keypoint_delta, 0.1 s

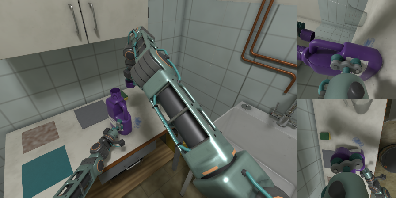R -87 403 690, -8 96 27, 76 23 -61, 0. L -158 611 574, 37 0 93, -2 100 0, 0. Camera 712, 0 60 80, 100 0 0

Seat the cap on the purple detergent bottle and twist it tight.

R497493499503502495504501496 L500501499500498500500498500
